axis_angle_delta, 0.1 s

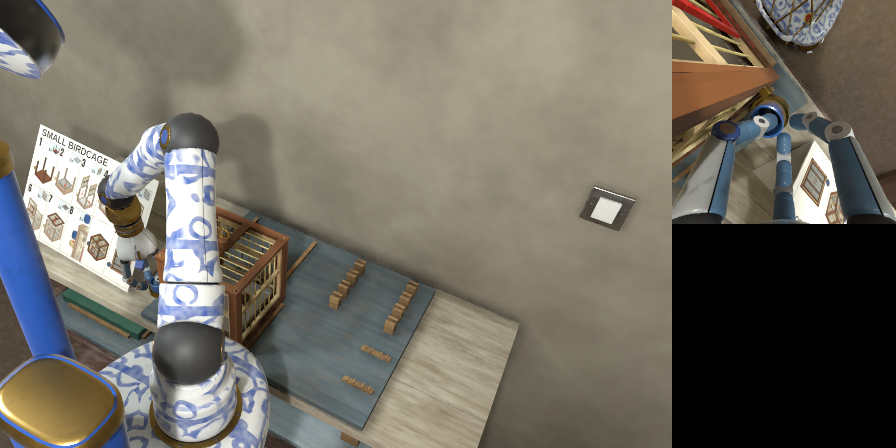R 316 336 108, 2 -18 -98, -32 93 -18, 17, tips 0 -17 147, 14 8 146, -14 8 146. Base. Camera -366 -392 1107, 71 29 -64, 44 -89 9

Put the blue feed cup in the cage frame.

position: 0.1 -0.2 0.3; gripper: 1.8; thumb: 0.0 0.0 0.0; index: 0.0 0.0 0.0; middle: 0.0 0.0 0.0
